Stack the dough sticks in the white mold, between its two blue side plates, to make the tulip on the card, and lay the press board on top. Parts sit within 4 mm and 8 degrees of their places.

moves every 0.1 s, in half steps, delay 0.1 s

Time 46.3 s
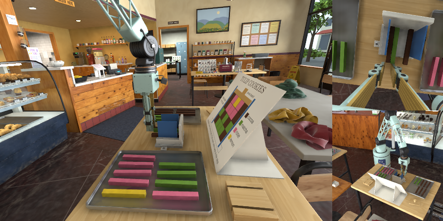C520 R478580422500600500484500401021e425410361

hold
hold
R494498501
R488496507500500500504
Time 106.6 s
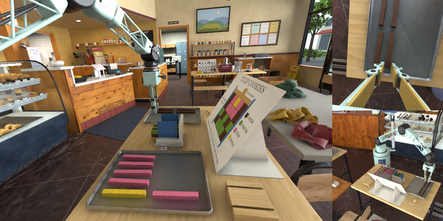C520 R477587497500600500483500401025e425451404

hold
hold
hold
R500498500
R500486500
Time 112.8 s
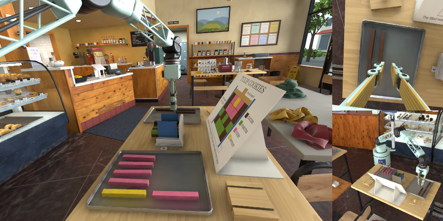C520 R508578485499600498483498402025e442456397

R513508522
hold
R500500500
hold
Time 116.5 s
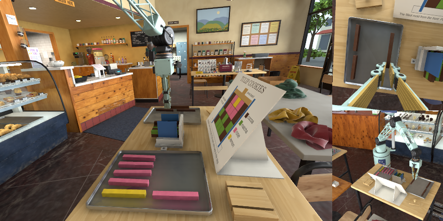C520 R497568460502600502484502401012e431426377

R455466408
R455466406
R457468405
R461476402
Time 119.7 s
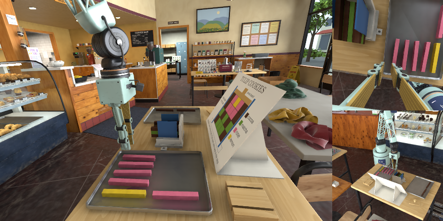C520 R458579382501600501486501401026e414393338

R485508479
hold
R500500500
hold
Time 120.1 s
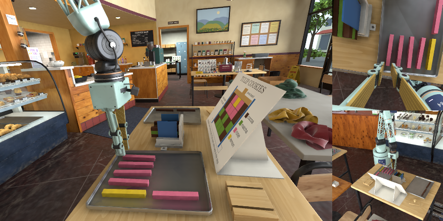C520 R455580378501600500486501401026e413393337

hold
hold
R500514500
R500528500
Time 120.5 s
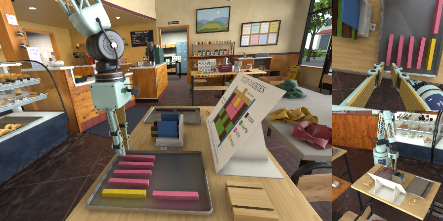C520 R455580378500600500486500401026e413393337

R501530502
R498522501
R498514501
R499506498
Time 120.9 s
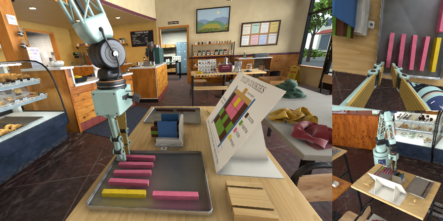C520 R455586378500600500486500401026e417396341

hold
R500500500
hold
R500500500500500500485
R500500500
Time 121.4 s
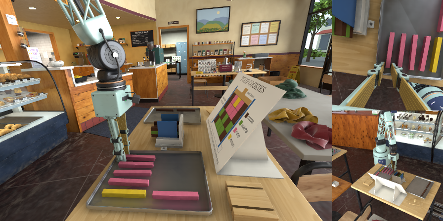C520 R455587378500600500486500401026e417396341

hold
hold
hold
hold
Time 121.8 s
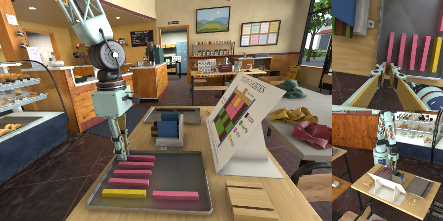C520 R455587378500600500486500401012e417396341

R500498500
R500486500
R500474500
R500464500
R500464500
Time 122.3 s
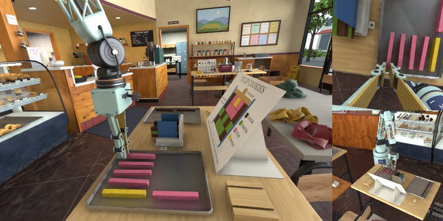C520 R455584378500600500486500401012e416395340

R500476500
hold
hold
hold
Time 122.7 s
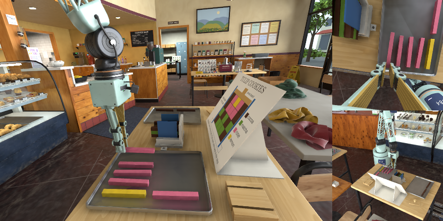C520 R455579378500600500486500401012e412392336

R516480519
R532458539
R542444554
R547440560500502500500
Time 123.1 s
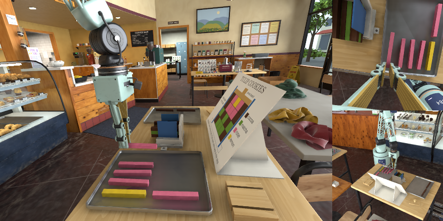C520 R458574382500600500486500401012e411392336

R549440562
R549440566502502499500
R547452575
R543466584
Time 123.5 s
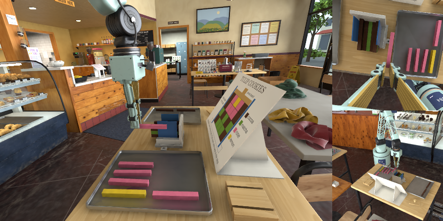C520 R468561395500600499485499401012e411392337

R534486589
R526502587
R516530562
R509550534
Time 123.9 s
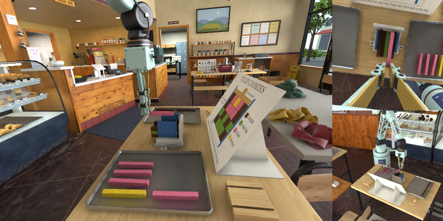C520 R475557411500600499485499401012e415397347

R503552512
R501544502
R500534500
R499528503
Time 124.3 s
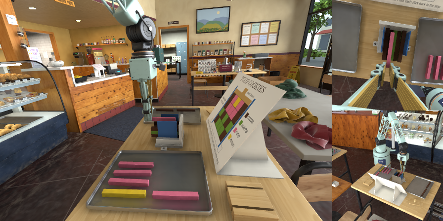C520 R477567418500600499485499401012e419403353

R501520506
R501514506
R502510503
R501508502
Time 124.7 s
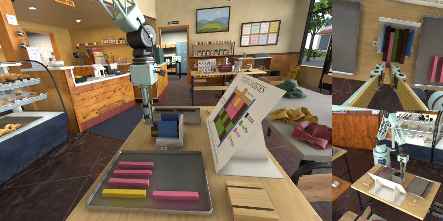C520 R477572419500600500485500401012e421405355

hold
R500500500500500500509
hold
hold
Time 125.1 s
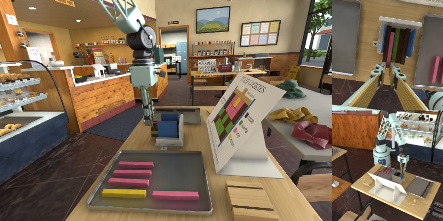C520 R477573419500600500485500401012e421405356

hold
R496500500
R478500502
R463500508
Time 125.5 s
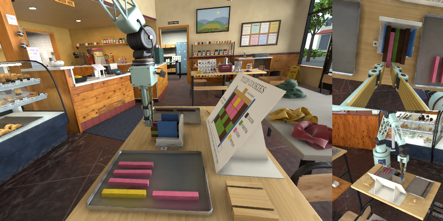C520 R476573419500600500485500401021e421405356

R472498519
R495500524
R522500513
R534500498
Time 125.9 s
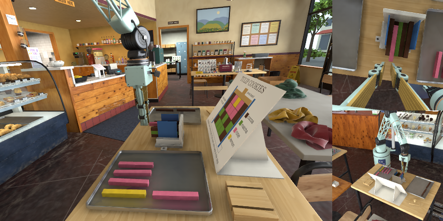C520 R471573422501600500485500401021e418405358

R532500495
R521502497
hold
hold
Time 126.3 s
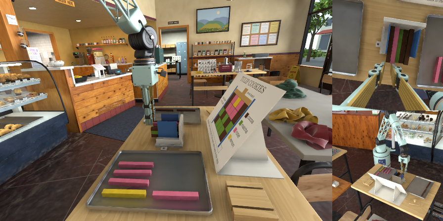C520 R478573422500600500485500401021e422406358

hold
hold
R494498501
R486496497500500500504
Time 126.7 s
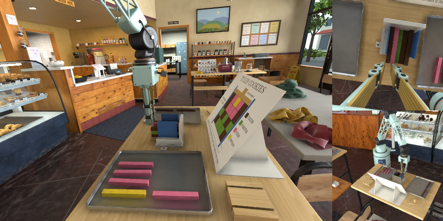C520 R478573422500600500485500401022e422406358

R477500469
R469506437500498500500
R465508414
R461508402500496500500
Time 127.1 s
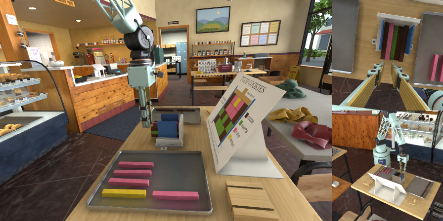C520 R474573418500600500485500401025e420403354

R457510397
R456510398498498501500
R458510399497496502500
R458510402
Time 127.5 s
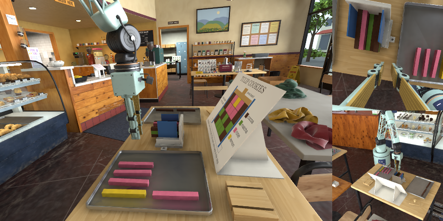C520 R465575394501600502487502401025e415396342

R460514405497498502500
R464516417497498502500
R473516435
R482514455
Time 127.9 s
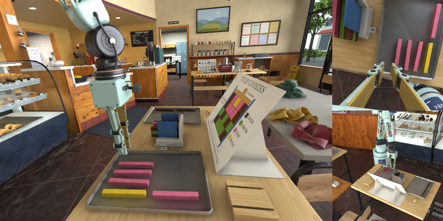C520 R457578373501600502490502401025e413391333

R491508477
R496504493
R498500501
hold
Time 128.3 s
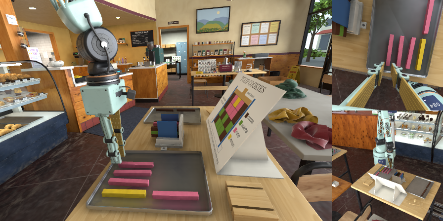C520 R454580367500600501490501401025e413390331

hold
hold
R500514500
R500528500
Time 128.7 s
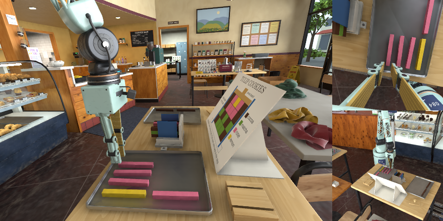C520 R454580367500600500490500401025e413391331

R500532500
R500524500
R500512500
R500506500
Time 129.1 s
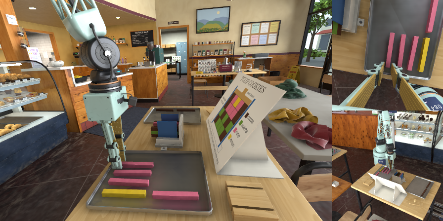C520 R454586367500600500490500401025e418394335

hold
R500500500500500500485
hold
R501500502
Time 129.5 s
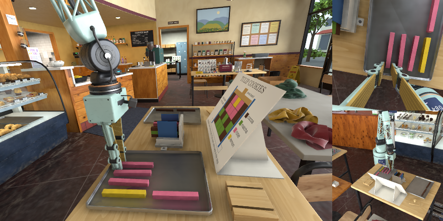C520 R454587367500600500490500401025e418394336

hold
hold
hold
R500494500
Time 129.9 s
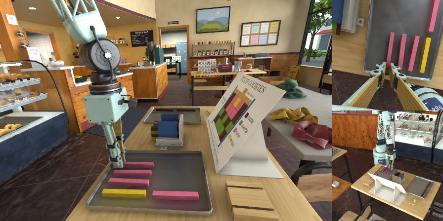C520 R454587367500600500490500401012e418394336

R499480498
R499468498
R500460500
R500468500
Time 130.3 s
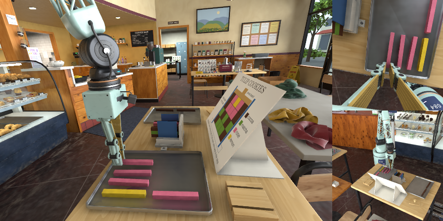C520 R454583367500600500490500401012e415392333

hold
hold
R501502502
hold
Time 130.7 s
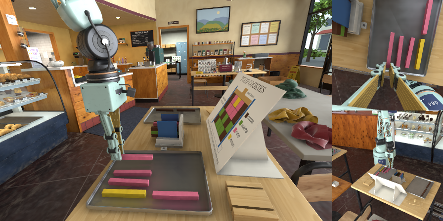C520 R454579367500600500490500401012e412390330

hold
R514482524
R530464550500502500500
R538452568500504500500
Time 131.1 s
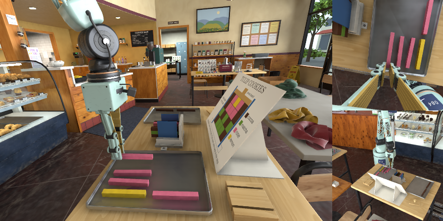C520 R455577369500600500490500401012e412390331

R544450574500504500500
R544448578500504500500
R545448580
R545450580502504499500
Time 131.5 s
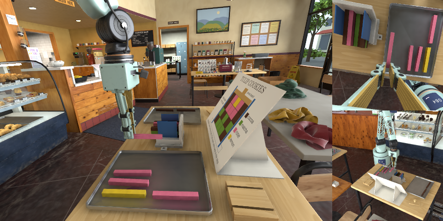C520 R464566385500600499487499401012e410390333

R545454583
R539470589
R533492587502502499500
R522524564
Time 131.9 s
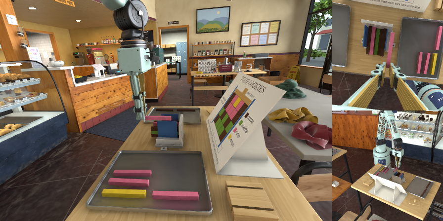C520 R473557402500600499485499401012e412393340

R512548535
R504554514
R500546504
R499536498
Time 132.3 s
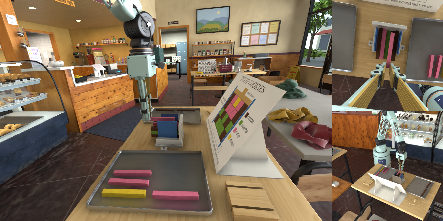C520 R476565412499600498484498401012e418400349

R500528496
R499520494
R499514494
R500510496
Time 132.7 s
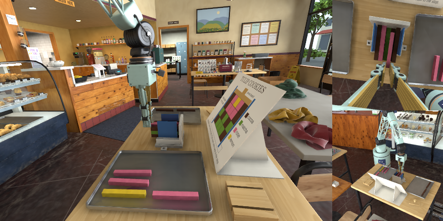C520 R475571411500600499484499401012e420402351

R501506497
R500504500
R500502500500500500509
hold
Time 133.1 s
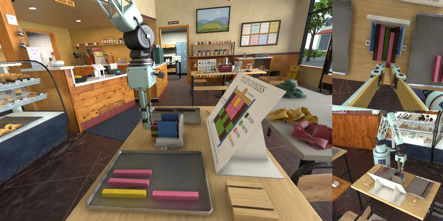C520 R475573411500600500484500401012e420402351

R500500500
hold
R497500502
R479500503
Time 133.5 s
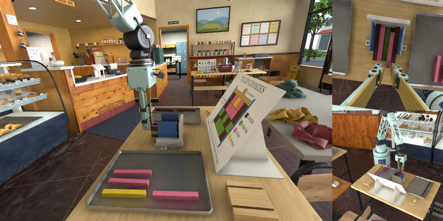C520 R475573411500600500484500401021e421402351

R461500505
R467498492
R488498479
R517498481
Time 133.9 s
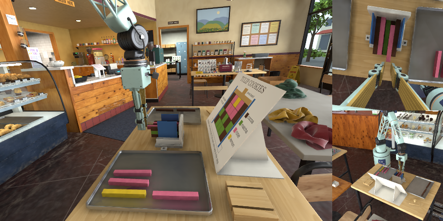C520 R469573411501600500484500401021e417401351

R533500489
R534502494
R521500497
hold
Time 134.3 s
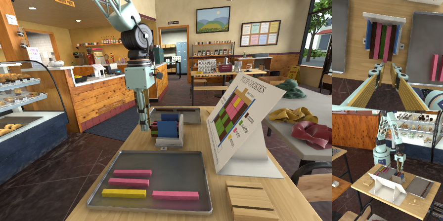C520 R474573408500600500484500401021e420401350

R502500499
hold
hold
R494498501
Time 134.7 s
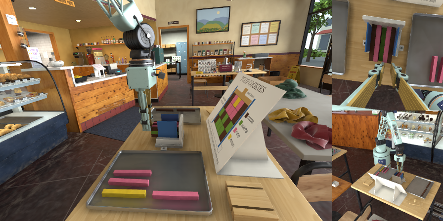C520 R476573407500600500484500401021e421401349

R487498498500500500504
R476500472500498500500
R472506442500496500500
R465508418502494499500
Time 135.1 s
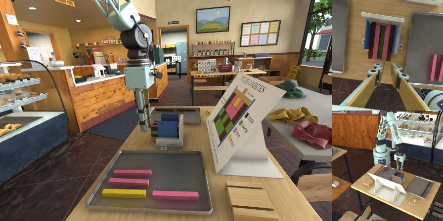C520 R474572407500600500484500401025e419400348

R462510409500494500500
R460508405498496501500
R461510407498496501500
R460512405497494502500
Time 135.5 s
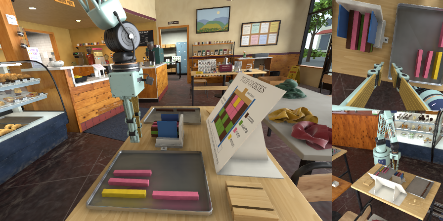C520 R466574389501600501489501401025e415394338

R460512405497494502500
R464514412497496502500
R466514423
R474516441
